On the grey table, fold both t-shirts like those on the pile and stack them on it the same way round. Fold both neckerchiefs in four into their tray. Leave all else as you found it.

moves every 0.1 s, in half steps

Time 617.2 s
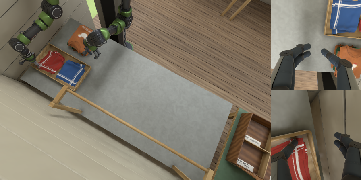C576 R294775378453588509427455551099t500441646i512558647m488558647e362706448 L433729373493599488413500549027t500523646i512479646m488479647e488714438

R502486502
R503478504
R503470504
R505464505
R505458505
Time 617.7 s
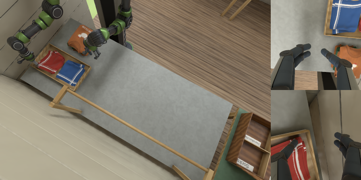C576 R294771378453588509427455551099t500441646i512558647m488558647e363707448 L433729373493599488413500549027t500523646i512479646m488479647e488714438

R507458505
R509456505
R515456504
R517456505
R521460505
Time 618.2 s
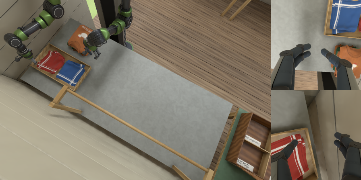C576 R296763379452588509427455551099t500441646i512558647m488558647e364708450 L433729373493599488413500549027t500523646i512479646m488479647e489714438

R521464506
R519470505
R515476504
R511484502
hold
